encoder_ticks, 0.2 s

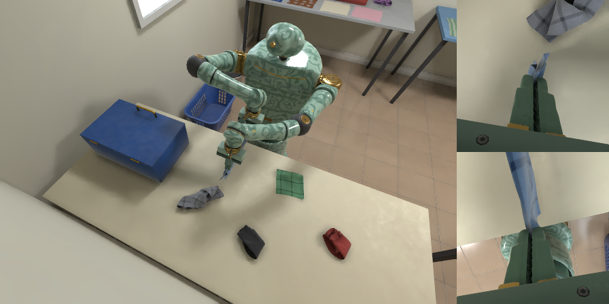R joints 129 18 -103 116 -104 95 -116, 424 -39 153, 7 -5 -100, 1 -100 5, 2. L joints 104 -7 -73 47 109 -115 90, 650 -42 153, 17 -5 -98, 0 -100 5, 2. Torso joints 201. Base. Camera 1077 148 960, -51 -23 -83, -42 91 1
3517,2257,882,3363,870,3129,730,2,3233,1969,1222,2581,3291,744,3071,2,201,0,0,2048

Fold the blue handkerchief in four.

3510,2199,867,3330,860,3138,744,3,3202,2032,1232,2662,3284,771,3074,3,201,0,0,2048
